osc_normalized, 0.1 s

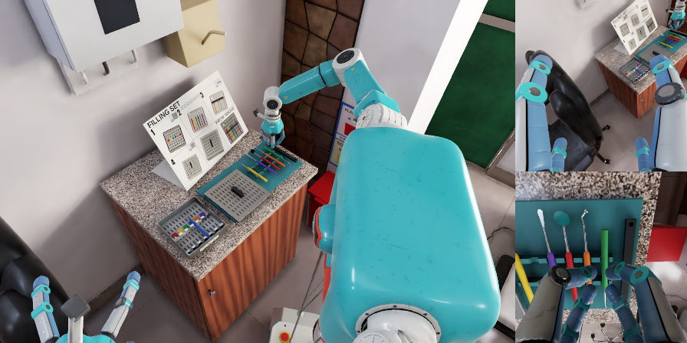R 351 -585 840, -2 0 -100, -97 -23 2, 19, tips 0 -16 123, 16 0 123, 0 16 123, -16 0 123. L 441 329 1340, 47 -71 -52, -62 -69 38, 126, tips 0 73 123, 73 0 123, 0 -73 123, -73 0 123. Base. Camera 202 442 1792, 13 -66 -74, -98 -21 1

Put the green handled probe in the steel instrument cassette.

[0.002, -0.002, 0.002, 0.002, 0.003, -0.004, 0.70, 0.000, 0.000, 0.000, 0.000, 0.000, 0.000, 0.000, 0.000, 0.000, 0.000, 0.000, 0.000, 0.000, 0.000, 0.000, 0.000, 0.000, 0.000, -1.00, 0.000, 0.000, 0.000, 0.000, 0.000, 0.000, 0.000, 0.000, 0.000, 0.000, 0.000, 0.000, 0.000, 0.000, 0.000]
